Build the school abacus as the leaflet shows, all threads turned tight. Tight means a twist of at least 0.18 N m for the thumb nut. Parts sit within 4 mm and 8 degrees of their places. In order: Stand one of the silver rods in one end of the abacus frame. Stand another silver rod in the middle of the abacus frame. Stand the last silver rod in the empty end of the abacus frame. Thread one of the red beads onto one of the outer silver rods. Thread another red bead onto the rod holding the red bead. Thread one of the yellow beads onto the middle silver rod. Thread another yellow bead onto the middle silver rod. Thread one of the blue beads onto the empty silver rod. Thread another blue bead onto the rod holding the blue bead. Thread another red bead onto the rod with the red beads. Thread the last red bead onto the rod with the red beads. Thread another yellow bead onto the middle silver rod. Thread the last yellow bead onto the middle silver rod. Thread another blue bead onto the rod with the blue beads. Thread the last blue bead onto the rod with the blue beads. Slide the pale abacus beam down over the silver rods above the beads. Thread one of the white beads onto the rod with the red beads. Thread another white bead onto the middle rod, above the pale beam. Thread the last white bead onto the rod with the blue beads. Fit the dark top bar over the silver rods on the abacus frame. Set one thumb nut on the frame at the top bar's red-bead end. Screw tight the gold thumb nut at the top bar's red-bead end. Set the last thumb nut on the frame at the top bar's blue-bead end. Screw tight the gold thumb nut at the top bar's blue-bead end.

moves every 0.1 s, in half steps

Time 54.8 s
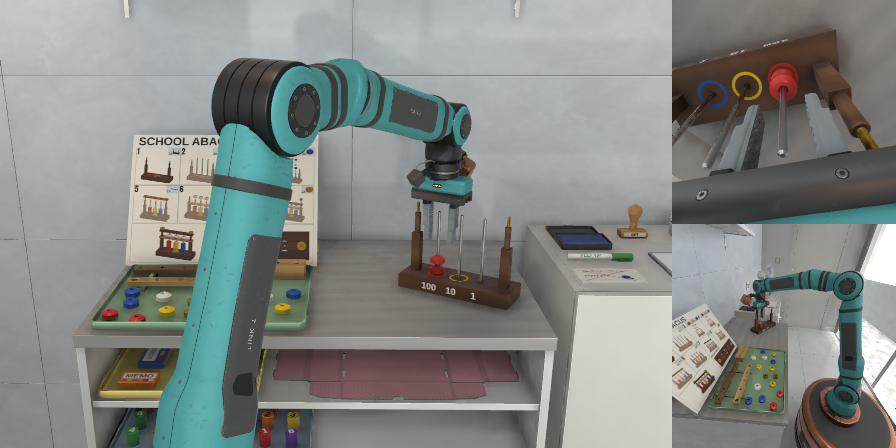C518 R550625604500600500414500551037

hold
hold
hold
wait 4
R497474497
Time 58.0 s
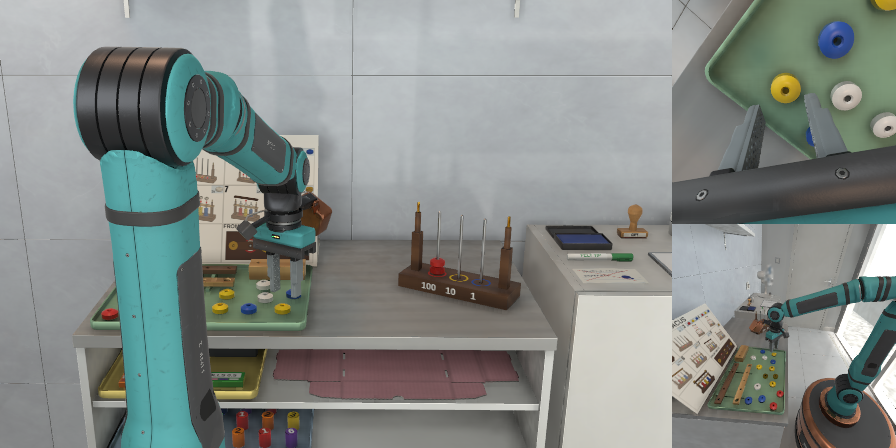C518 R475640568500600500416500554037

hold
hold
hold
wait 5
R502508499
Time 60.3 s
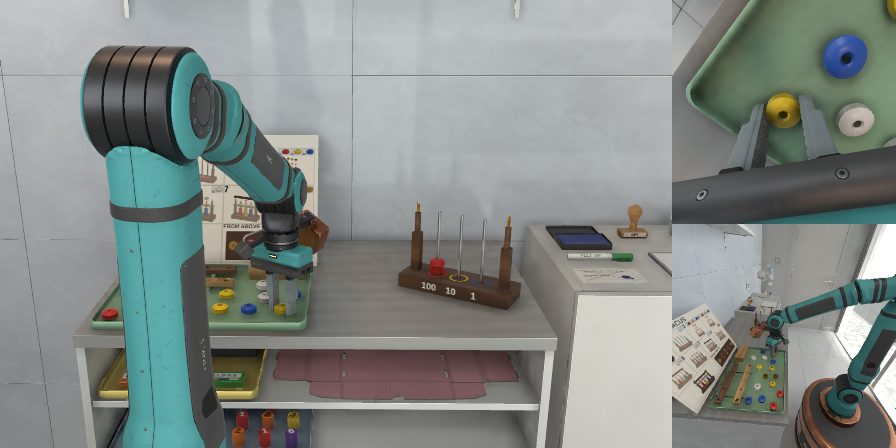C518 R474648568500600500416500554028

R500478498
R504454499
R519422505
R538402511
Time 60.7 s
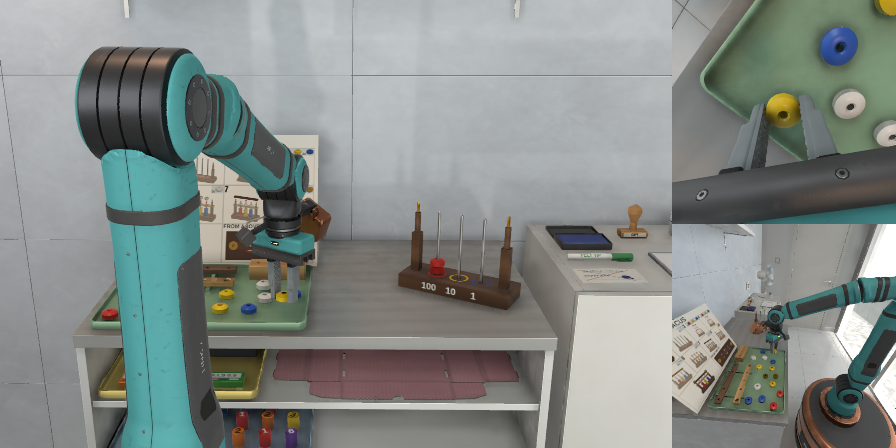C518 R475640568500600500416500554028

R561398519
R578402525500498500500
R594414529
R603422533
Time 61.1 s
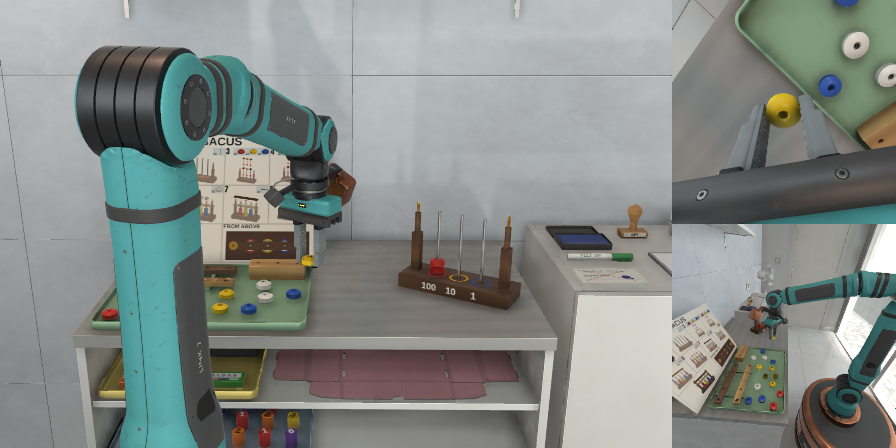C518 R489624573499600500415499553028

R609430535
R611436535500498498500
R613440535
R617446536
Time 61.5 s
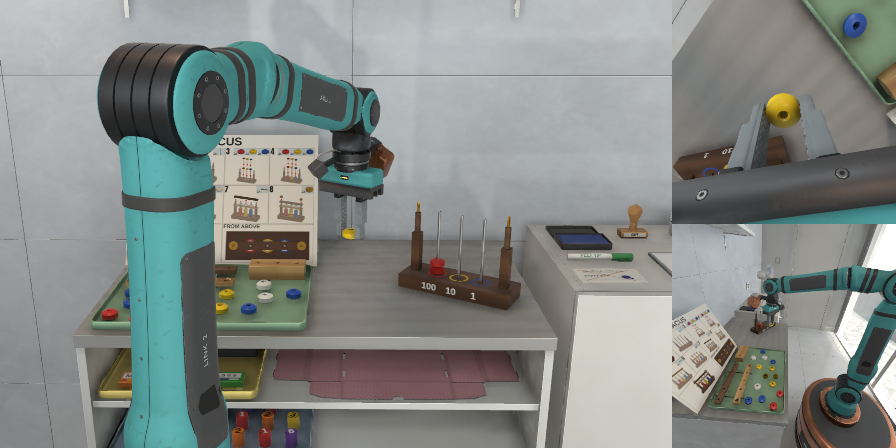C518 R508613579499600500415499552028

R619450537
R619454537500498498500
R619456537
R621458537
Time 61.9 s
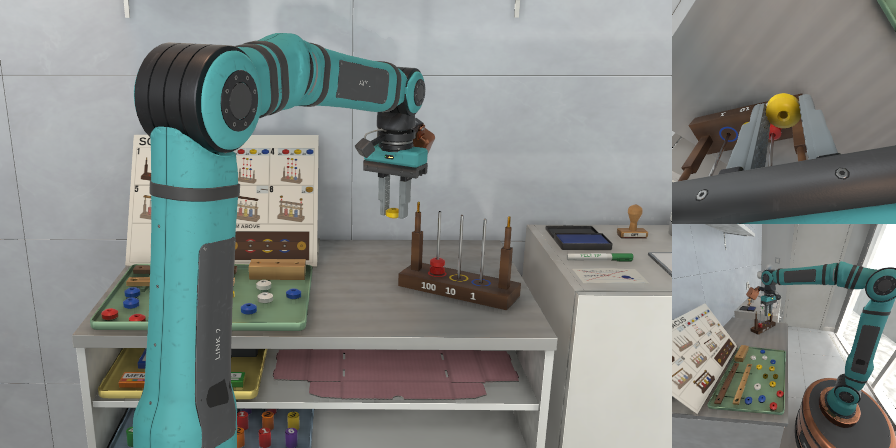C518 R528605586500600500414500552028

R620460539
R620464539500498500500
R619470537
R611476535
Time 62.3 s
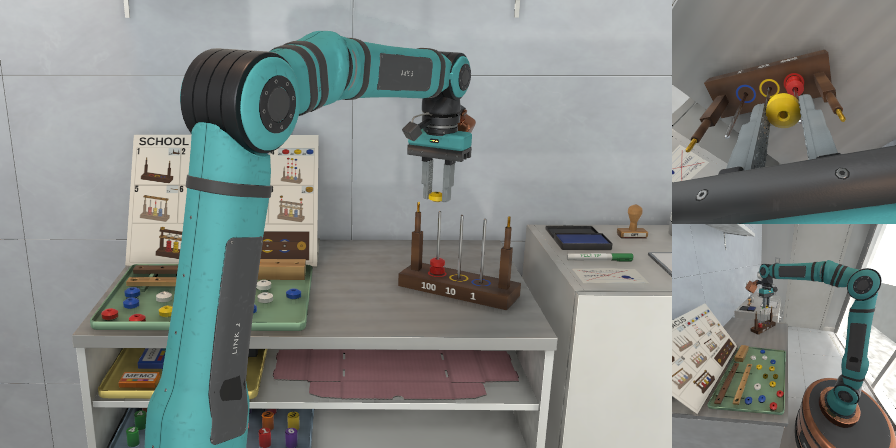C518 R549600593499600500414499551028

R590486528
R565496520
R535500510
hold
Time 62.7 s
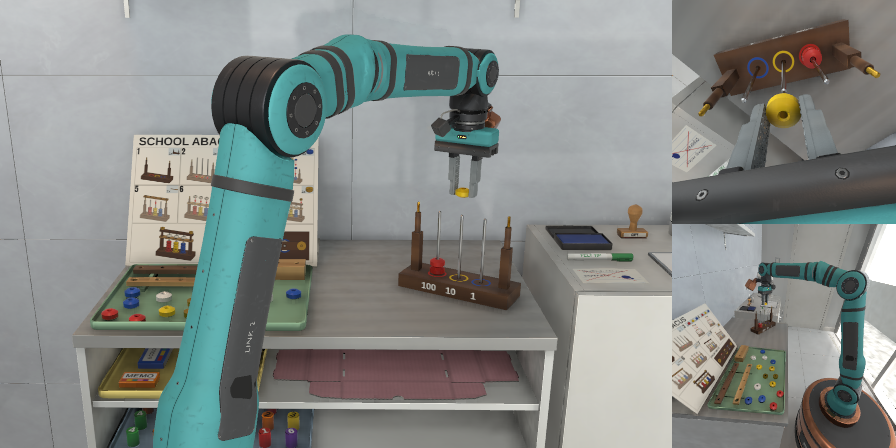C518 R560599597499600500414499551028

hold
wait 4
R496496499
R494496499
hold
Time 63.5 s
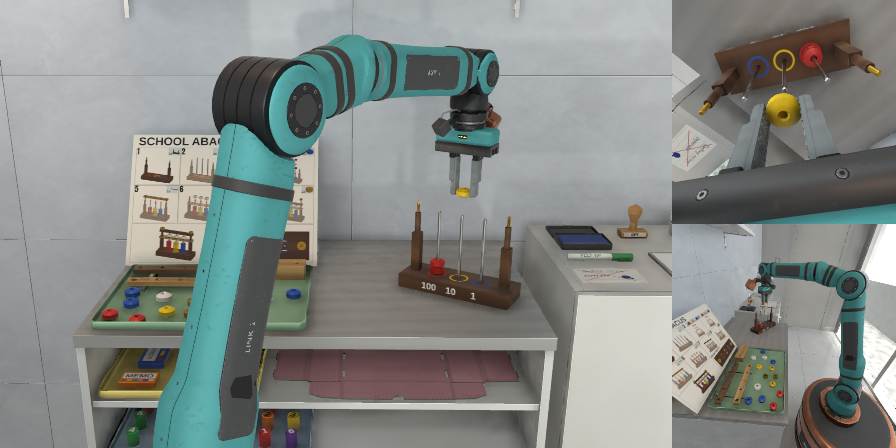C518 R560599597500600500414500551028

hold
hold
R498516500
R498534500
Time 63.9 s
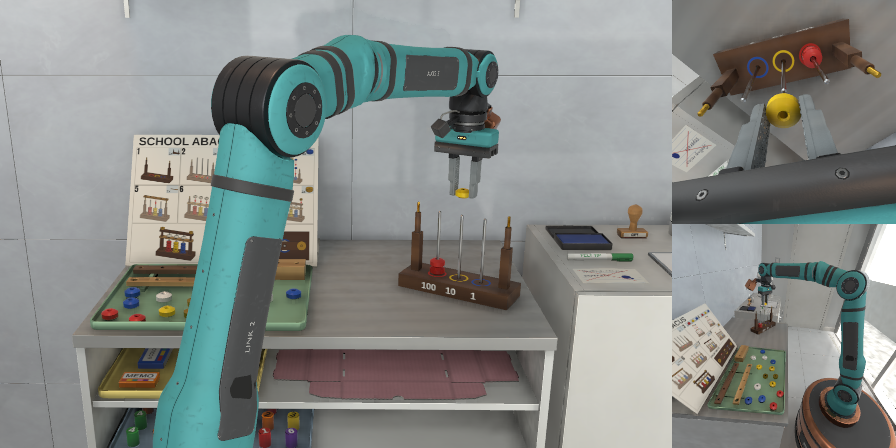C518 R560601597500600500414500551028

R498546500
R498546500
R496540499
R496540499
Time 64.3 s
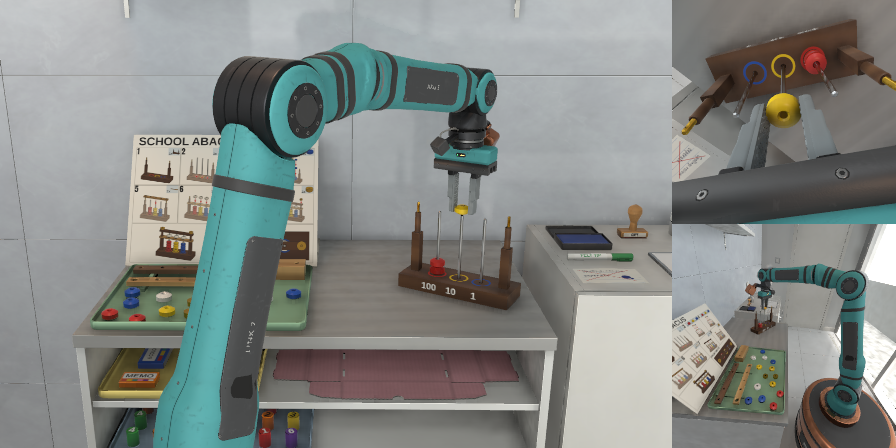C518 R560609597500600500414500551028

R498546500
R499556498
R499562498
R499562498
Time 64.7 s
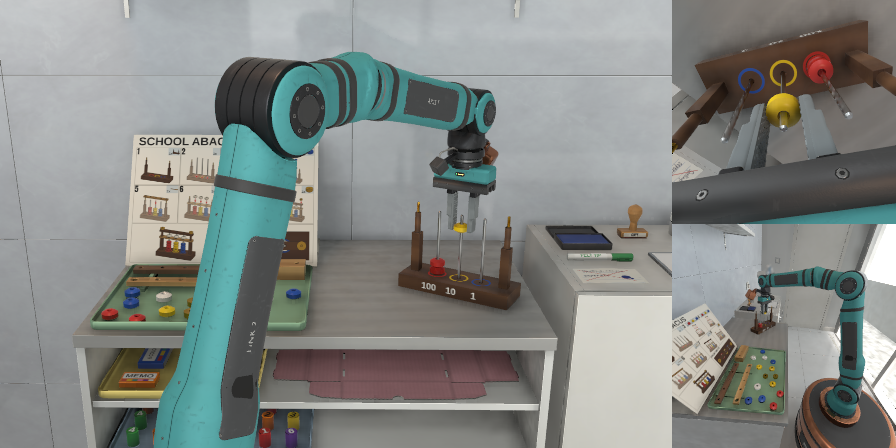C518 R560619597500600500414500551028

R498552500
R498538500500500498510
R498520500
hold
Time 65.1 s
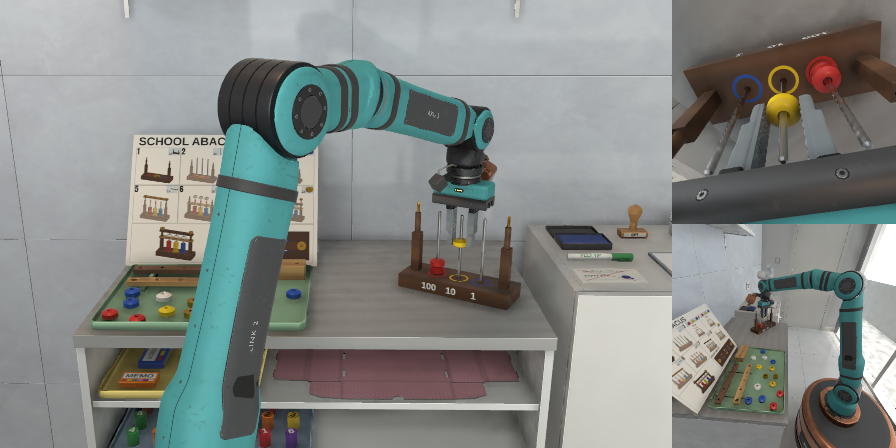C518 R560625597500600500414500551028

hold
hold
hold
hold
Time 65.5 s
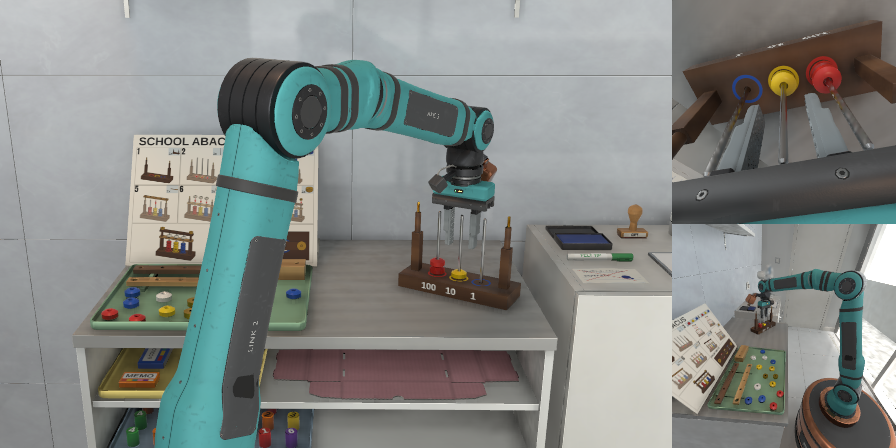C518 R560625597500600500414500551038

hold
R496474499
R496450499
R499414498
R499392498
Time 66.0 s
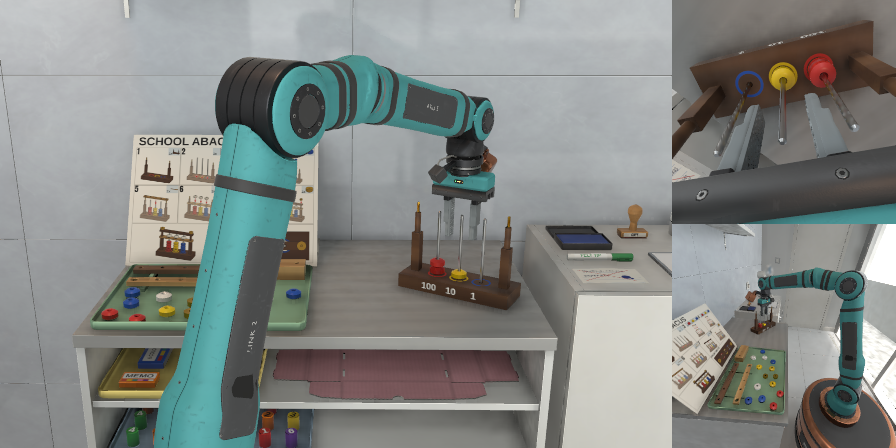C518 R560619597500600500414500551038

R497392497
R490410498
R472444495
R449472492
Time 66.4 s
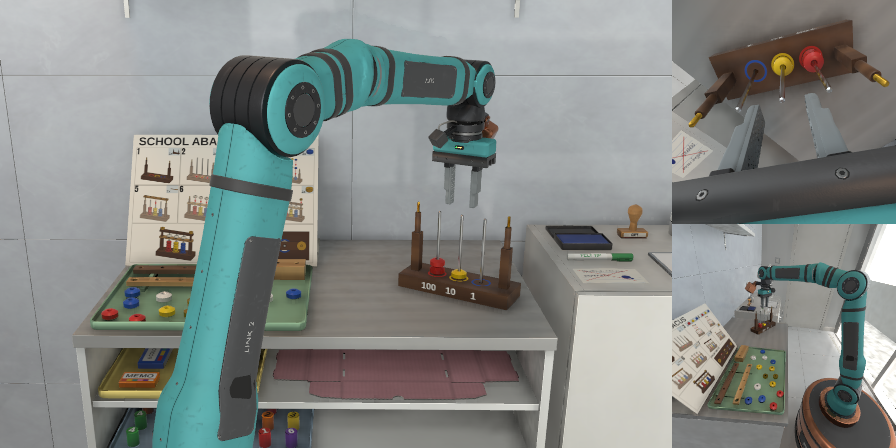C518 R559603597500600500414500551038

R415494488
R388506487
R372512486
R366512486
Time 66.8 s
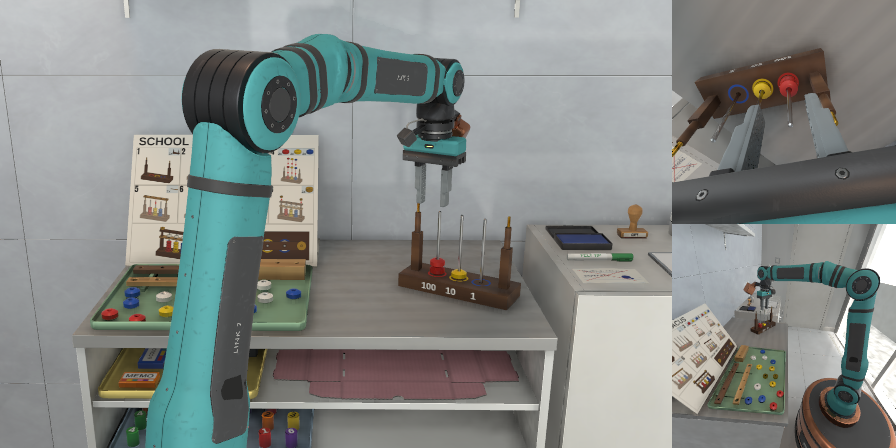C518 R542604595501600500414500551038

R362512483
R362514483
R362516485
R364518486500500502500
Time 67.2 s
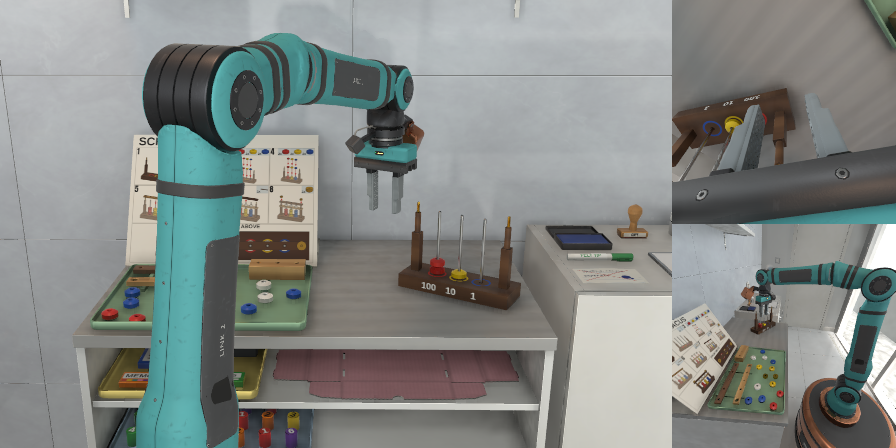C518 R519607592501600500414501551038

R364520486
R364522484
R364524484
R366526484
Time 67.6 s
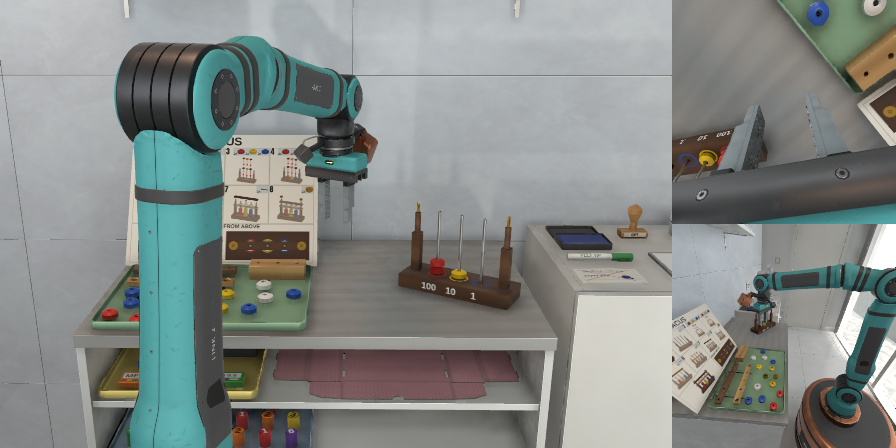C518 R496611590501600500414501551038

R368530485
R368536485
R370542485
R372548486
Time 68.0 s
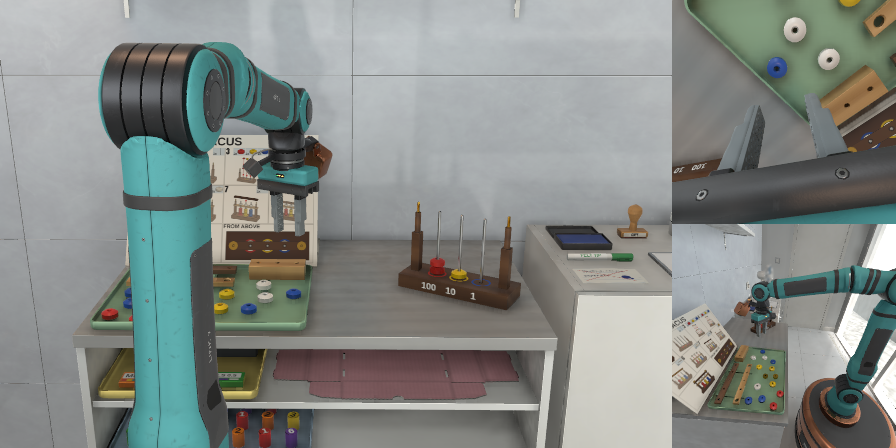C518 R473617587501600500414501551038

R376556486
R382564486
R394578489
R410586489
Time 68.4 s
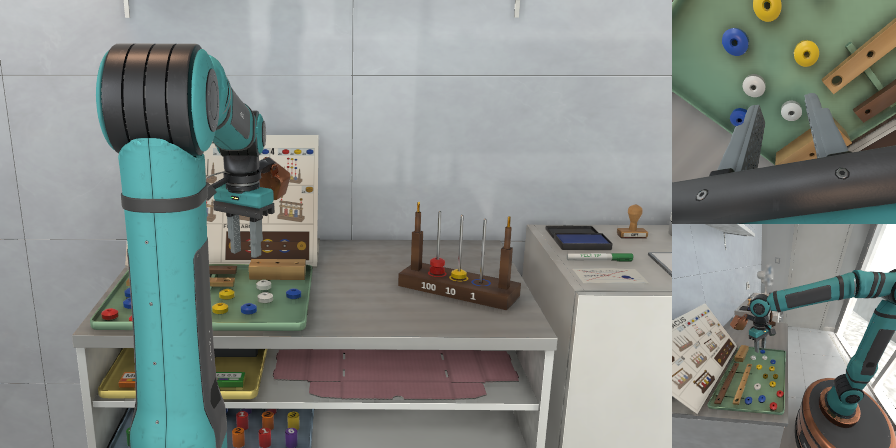C518 R453628585501600500414501551038

R438582493
R464568495
R486542497
hold
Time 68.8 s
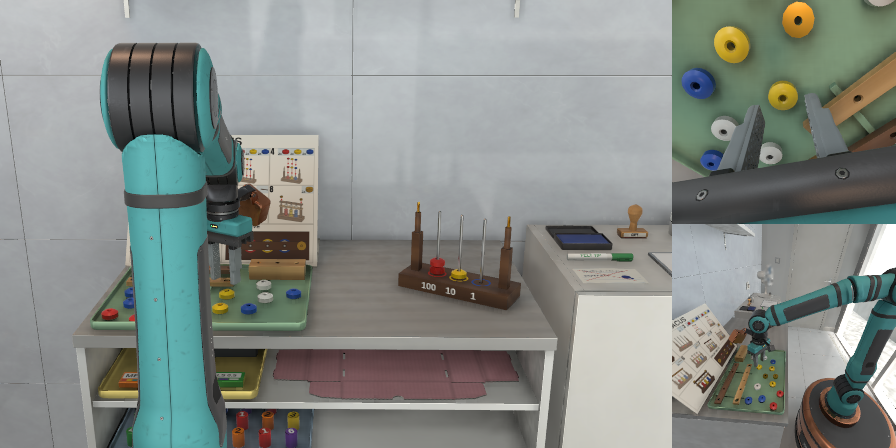C518 R445640584500600500414501551038

hold
R500498498
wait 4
R502498499
R504498499
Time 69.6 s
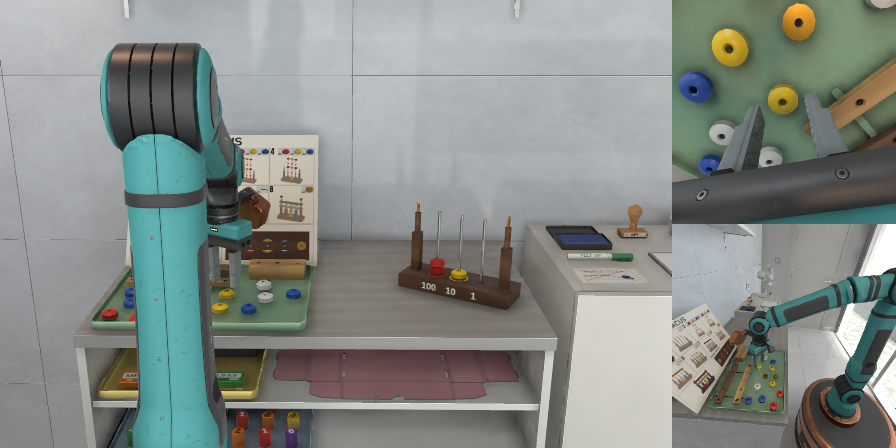C518 R445641584500600500414500551038

hold
hold
hold
R500508498
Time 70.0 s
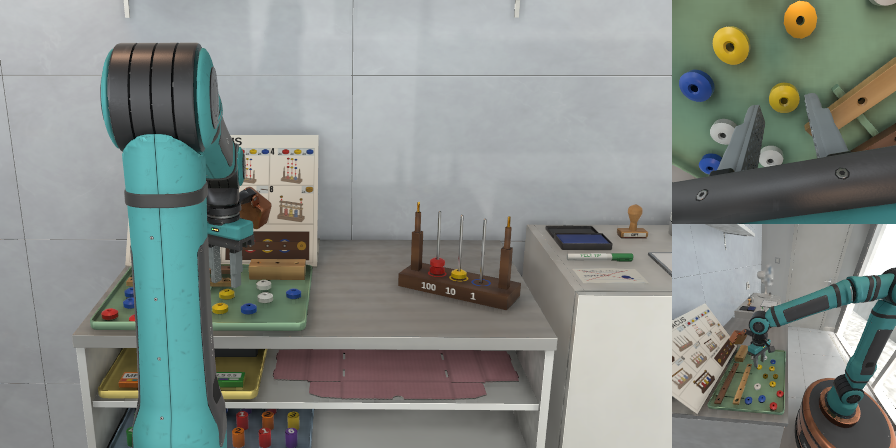C518 R445641584500600500414500551038

R500518498
R500528498
R500530498
R500526498
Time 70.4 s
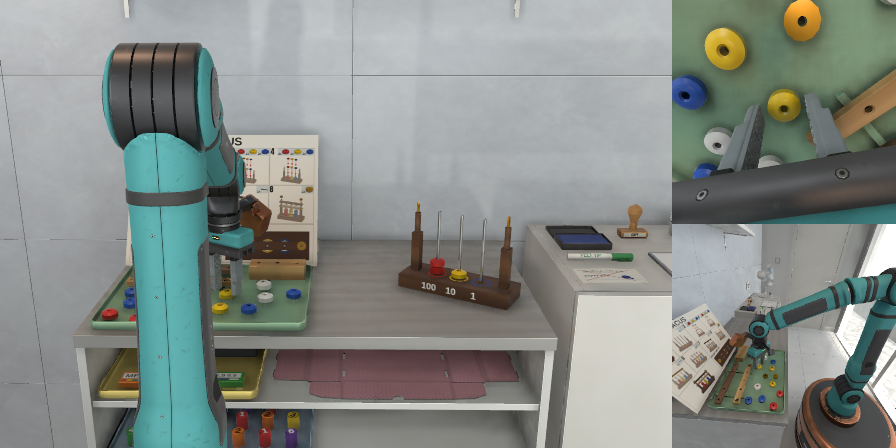C518 R445646584500600500414500551038

R500520498
hold
R500504498
hold
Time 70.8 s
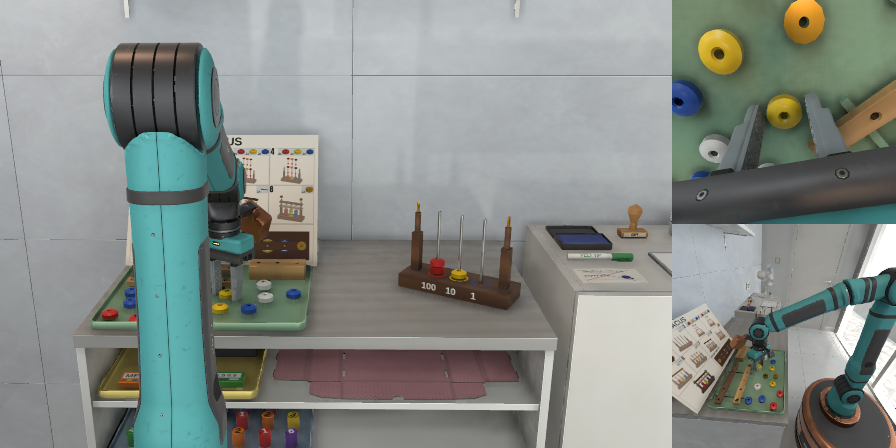C518 R445648584500600500414500551038

R500498498500500500462
hold
hold
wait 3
R502478499
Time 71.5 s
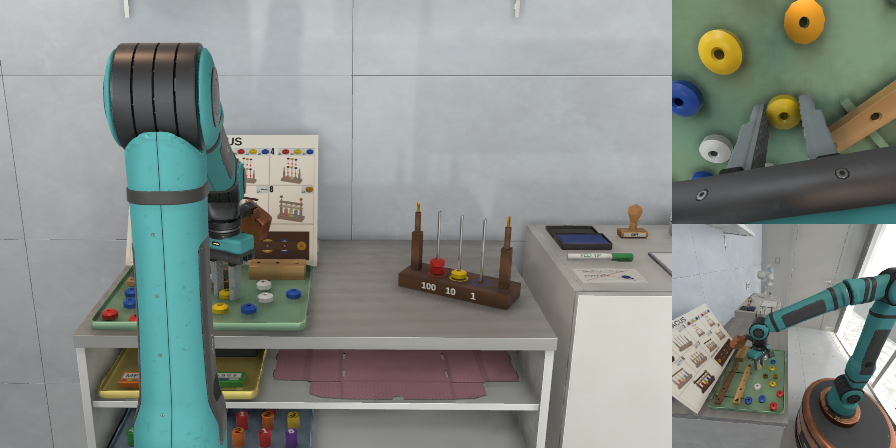C518 R445648584500600500414500551028

R508456500
R531432501
R554420505
R581416507
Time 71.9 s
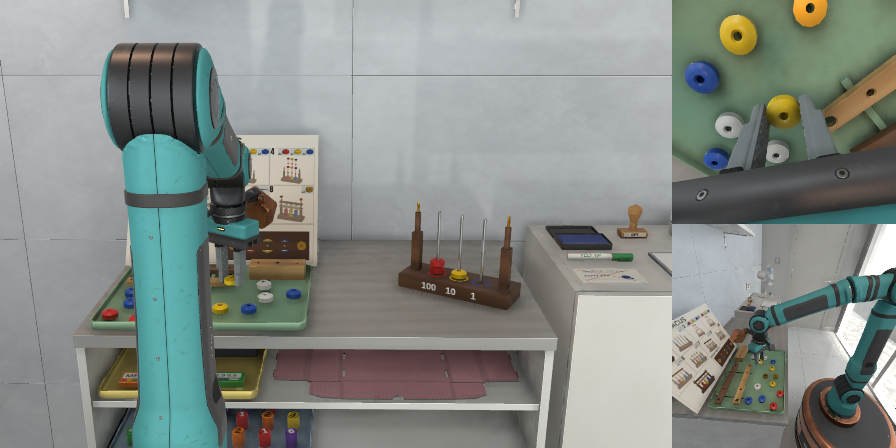C518 R449639585500600500414500551028

R597418509
R607424509
R613432509
R617436510
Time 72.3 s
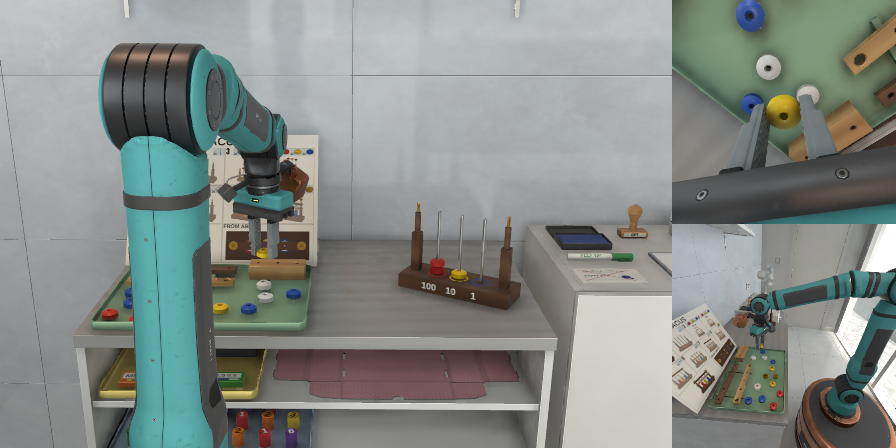C518 R466626587499600500414500551028

R619438510
R619442510
R619444510
R621446509
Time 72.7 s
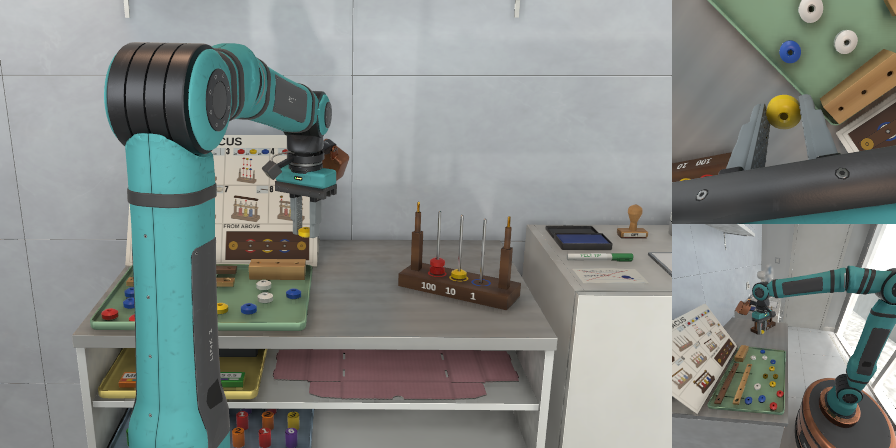C518 R487616589499600500414500551028

R623448511
R623452511
R623454511
R623456509
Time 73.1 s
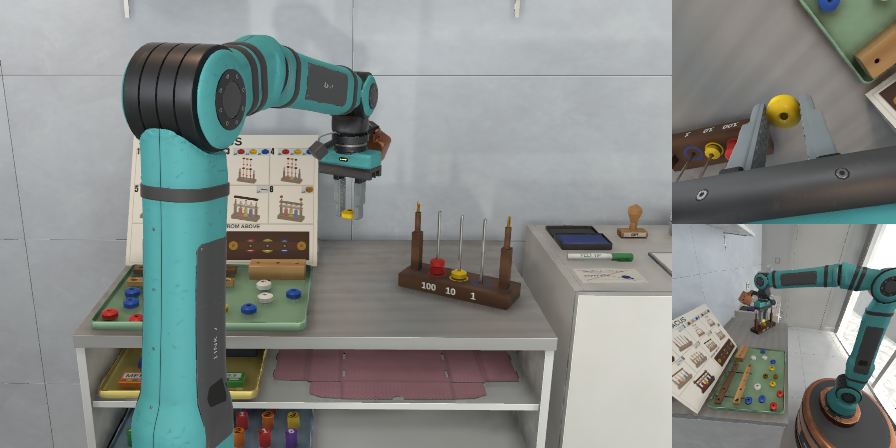C518 R508608591499600500414500551028

R625458512
R625462512
R625466512
R627470510
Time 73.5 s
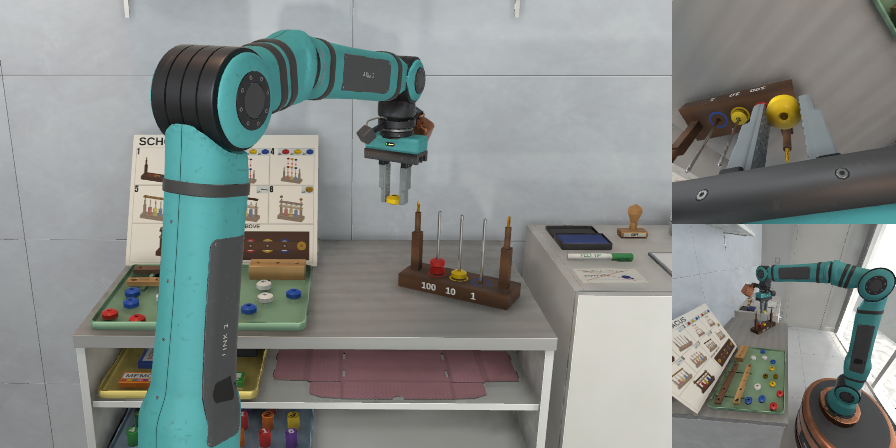C518 R529602593499600500414500551028

R627472510
R625480510
R619488510
R597498509
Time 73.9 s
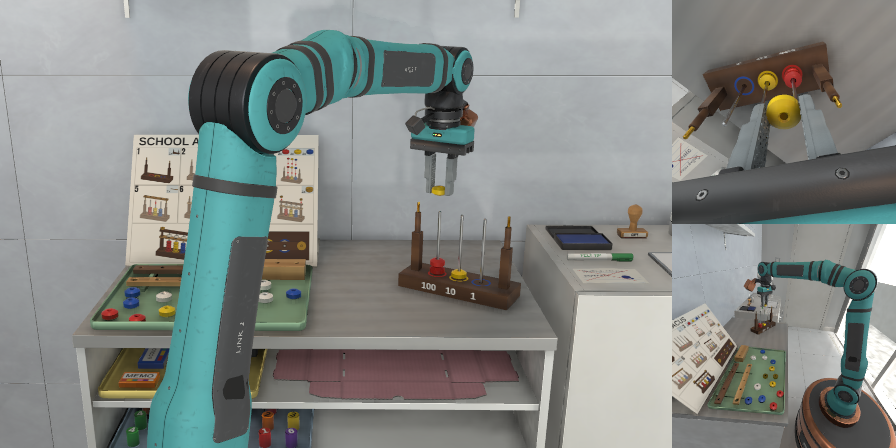C518 R551598595499600500414500551028

R568506506
R536506503
R515502499
R502498499
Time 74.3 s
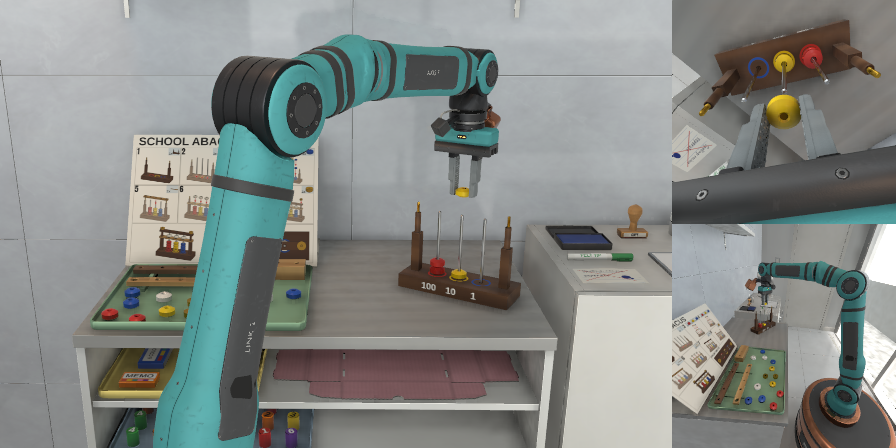C518 R560599596500600500414500551028

hold
hold
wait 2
R494496499
hold
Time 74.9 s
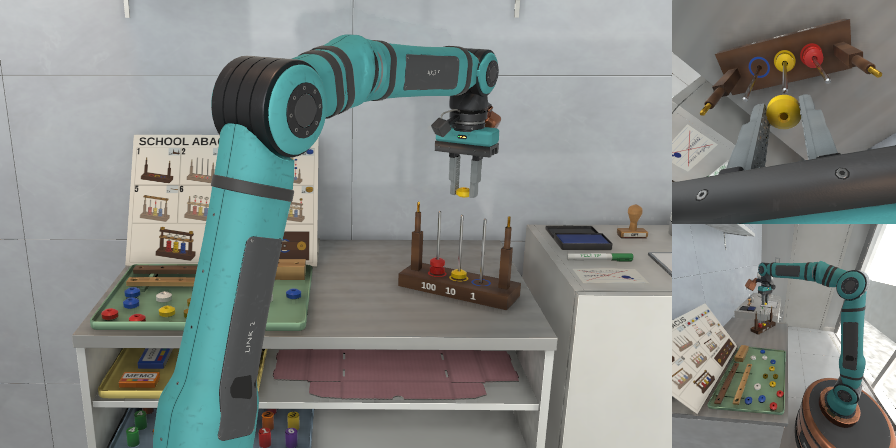C518 R560599596500600500414500551028

hold
hold
hold
R498516500
R498534500
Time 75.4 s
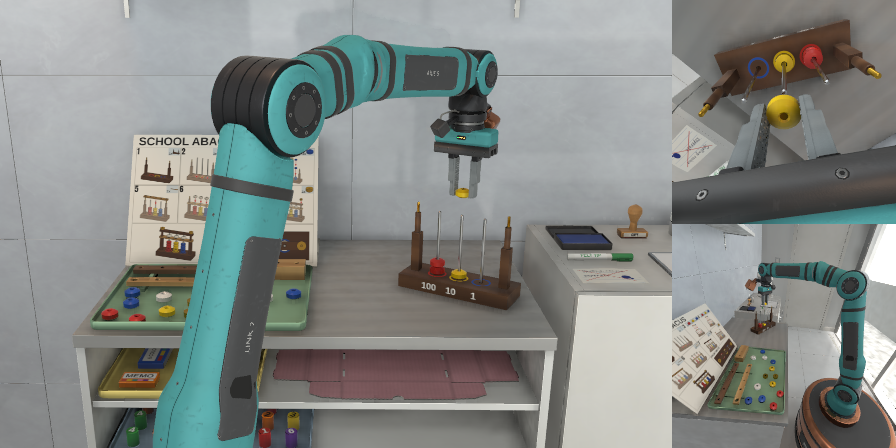C518 R560601596500600500414500551028

R496546499
R496546499
R497540497
R499540498
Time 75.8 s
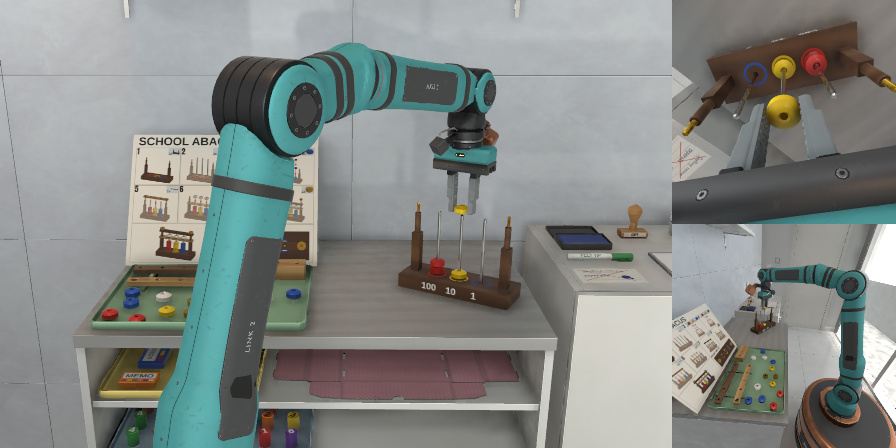C518 R560609597500600500414500551028

R498546500
R498556500
R498562500
R499562498
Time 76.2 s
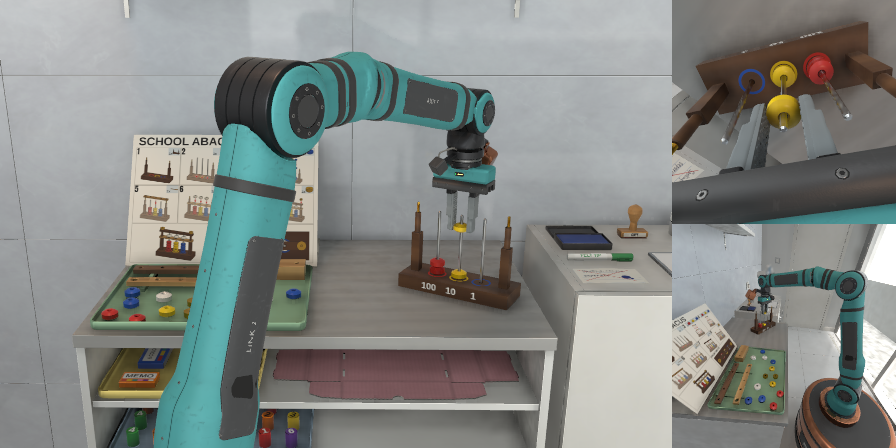C518 R560619597500600500414500551028

R499552498
R498538500500500500510
R498520500
hold
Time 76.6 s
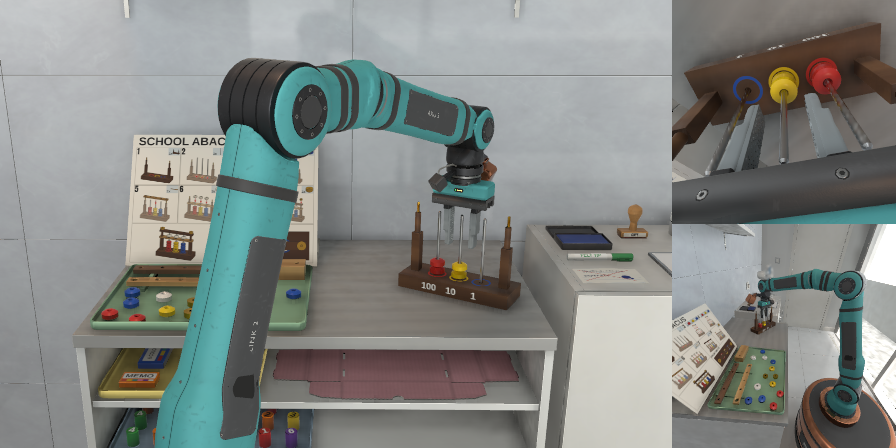C518 R560625597500600500414500551038

hold
hold
hold
R497474497
R496448499
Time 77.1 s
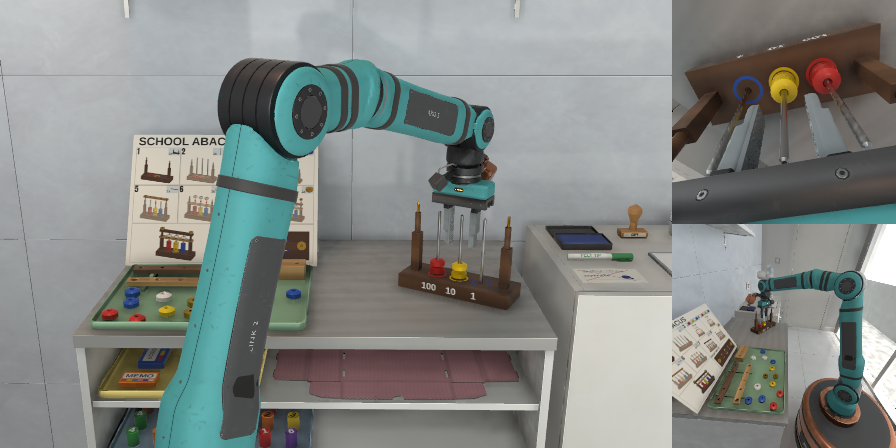C518 R560624596500600500414500551038

R496412499
R496388499
R495376497
R487380495
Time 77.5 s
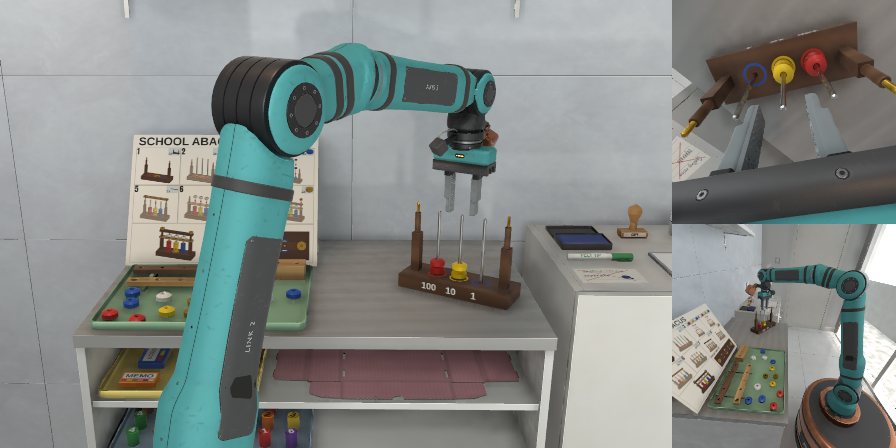C518 R559606596500600500414500551038

R473408491
R456442487
R429484479
R406518473
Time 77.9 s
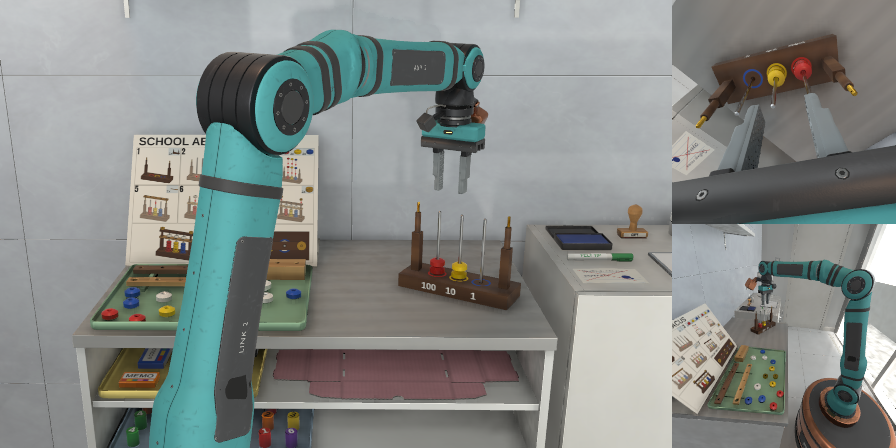C518 R551597594500600500414500551038

R389538467
R381550465
R379554465
R377554464
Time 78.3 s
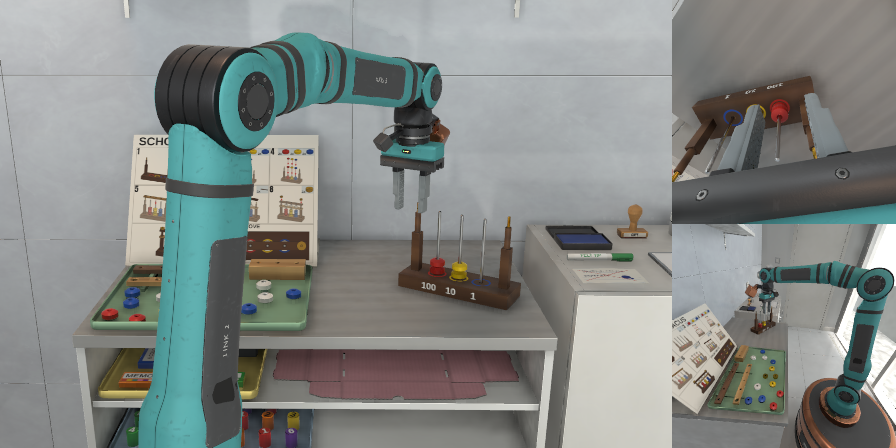C518 R532606588500600499414500551038

R377554464
R375552464
R375552464
R375550464
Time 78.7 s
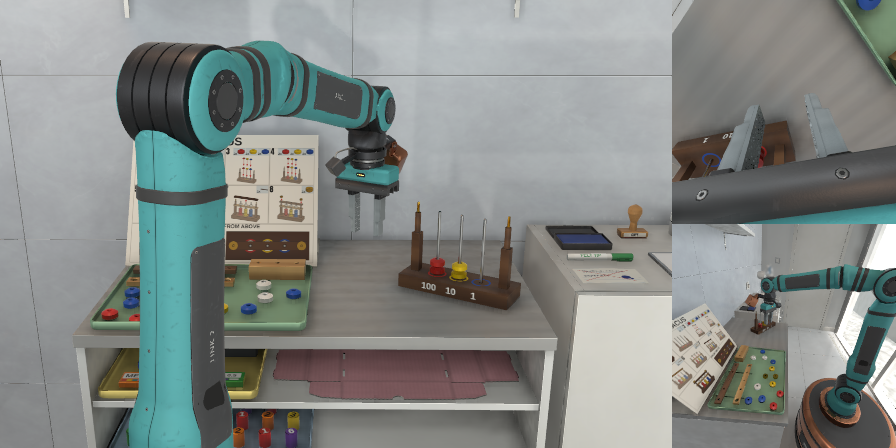C518 R510615583500600500414501551038

R375550464
R375550464
R375548464
R377550464
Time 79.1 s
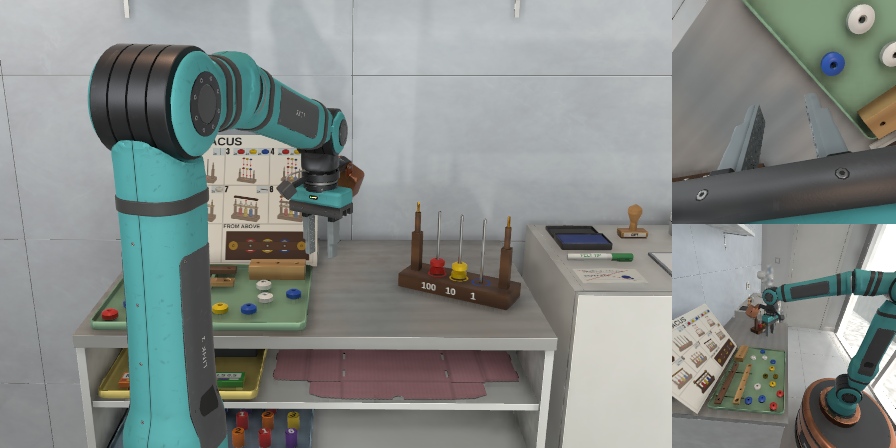C518 R489624577500600500414501551038

R377550464
R379552465
R381554465
R389556467
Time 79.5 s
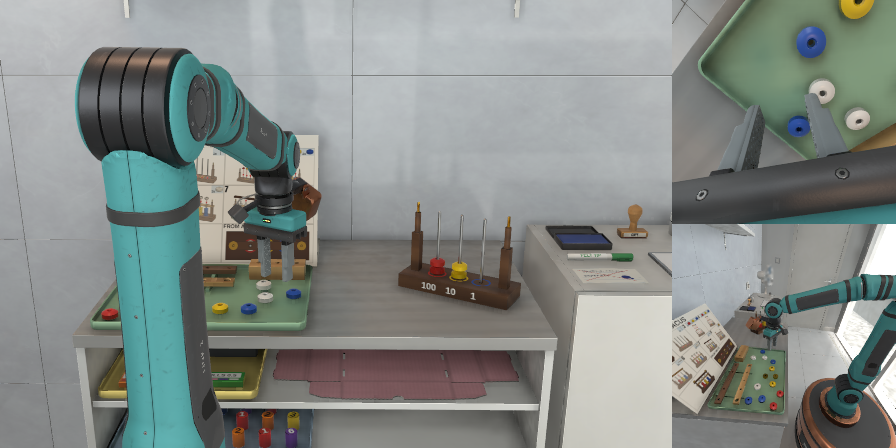C518 R469634571501600499414501551038

R410550472
R435542480
R464528489
hold
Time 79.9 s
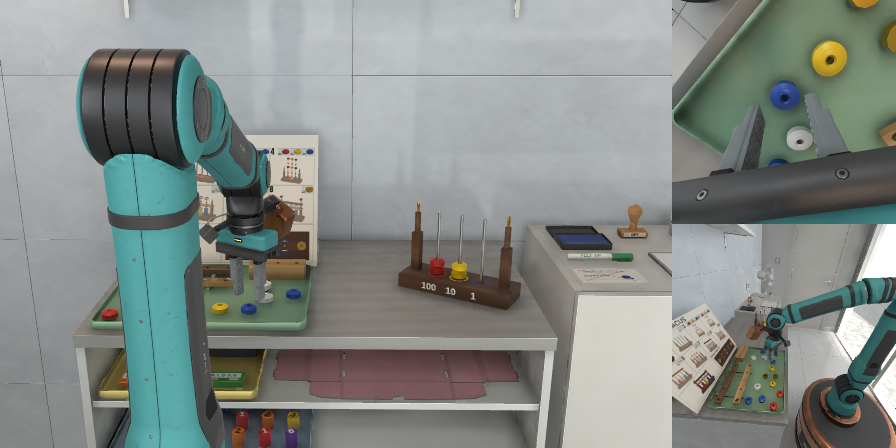C518 R458641568500600500414500551038

hold
hold
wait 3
R502498499
hold
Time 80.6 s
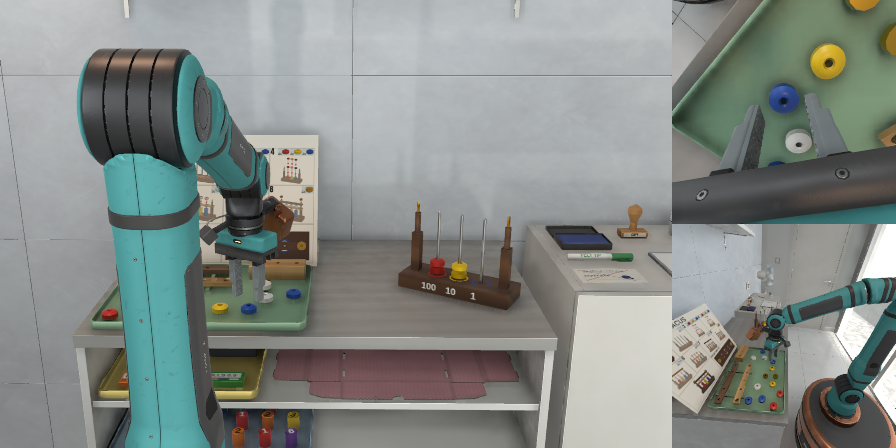C518 R458641568500600500414500551038

hold
hold
R500508498
R500520498
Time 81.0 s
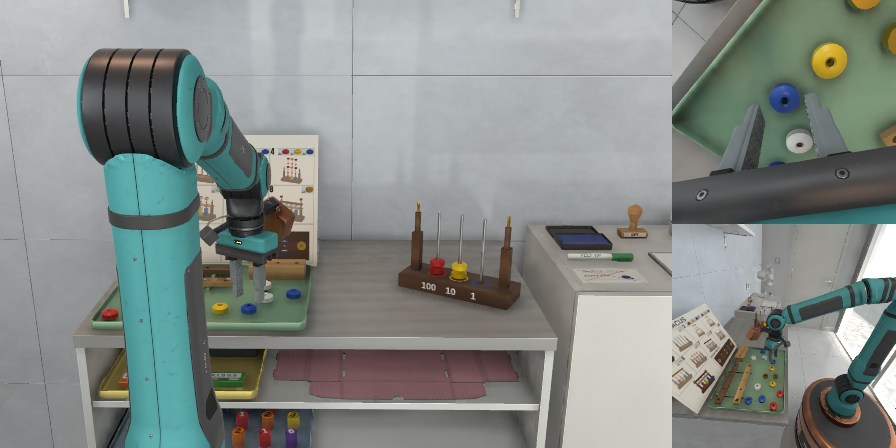C518 R458642567500600500414500551038

R500528498
R500530498
R500524498
R500518500
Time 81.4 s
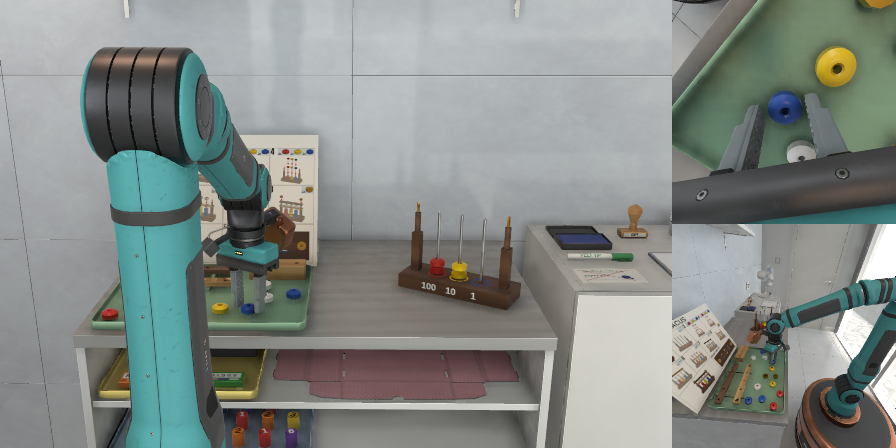C518 R458647568500600500414500551038

R499510498
R499504498
hold
hold
R500498498500500500462
